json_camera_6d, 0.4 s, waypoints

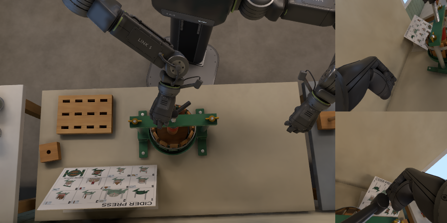R -6 40 900, -3 52 85, -35 79 -50, 0, tips 17 37 68, 15 38 104, 5 37 63, -8 34 55, -19 32 50. L 385 38 918, -5 29 96, 56 -79 27, 0, tips 18 -37 67, 15 -40 105, 5 -37 62, -8 -34 55, -19 -32 50. Base. Camera 2048, 0 -21 -98
{"right": {"position": [-0.006, 0.040, 0.900], "rotation": [0.938, 0.309, -0.159, -0.347, 0.794, -0.500], "gripper": 0.000, "thumb": [0.017, 0.037, 0.068], "index": [0.015, 0.038, 0.104], "middle": [0.005, 0.037, 0.063], "ring": [-0.008, 0.034, 0.055], "little": [-0.019, 0.032, 0.050]}, "left": {"position": [0.385, 0.038, 0.918], "rotation": [-0.830, -0.545, 0.119, 0.555, -0.787, 0.270], "gripper": 0.000, "thumb": [0.018, -0.037, 0.067], "index": [0.015, -0.040, 0.105], "middle": [0.005, -0.037, 0.062], "ring": [-0.008, -0.034, 0.055], "little": [-0.019, -0.032, 0.050]}, "base": [0.000, 0.000, 0.000]}

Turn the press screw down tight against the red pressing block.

{"right": {"position": [0.004, -0.039, 0.917], "rotation": [0.937, 0.312, -0.155, -0.347, 0.795, -0.498], "gripper": 0.000, "thumb": [0.018, 0.037, 0.068], "index": [0.014, 0.041, 0.105], "middle": [0.005, 0.037, 0.062], "ring": [-0.008, 0.033, 0.056], "little": [-0.019, 0.032, 0.050]}, "left": {"position": [0.385, 0.038, 0.918], "rotation": [-0.827, -0.549, 0.123, 0.560, -0.783, 0.270], "gripper": 0.000, "thumb": [0.019, -0.038, 0.067], "index": [0.015, -0.040, 0.105], "middle": [0.005, -0.037, 0.062], "ring": [-0.008, -0.034, 0.055], "little": [-0.018, -0.032, 0.050]}, "base": [0.000, 0.000, 0.000]}
